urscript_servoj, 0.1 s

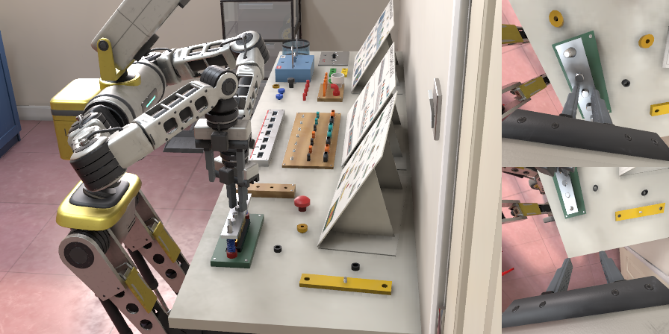R joints 119 65 -93 111 -70 107 -42, 369 -290 290, 0 0 -100, 100 2 0, 51. L joints 106 -3 -110 96 -76 67 -25, 340 -83 99, 0 -1 -100, 88 -48 0, 23. Torso joints 385. Base. Camera 709 -1606 986, -19 87 -45, 98 19 -5
servoj([2.0736, 1.1365, -1.6162, 1.9433, -1.2168, 1.8725, -0.7375]) # right
rq_move(137) # right
servoj([1.8445, -0.0522, -1.9283, 1.6789, -1.3191, 1.1748, -0.4373]) # left
rq_move(202) # left
set_torso([0.385])
set_base([0.000, 0.000, 0.0000])

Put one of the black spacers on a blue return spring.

servoj([2.0663, 1.1281, -1.6187, 1.9453, -1.2203, 1.8621, -0.7299]) # right
rq_move(172) # right
servoj([1.8779, -0.0407, -1.9045, 1.6852, -1.2853, 1.1968, -0.4484]) # left
rq_move(191) # left
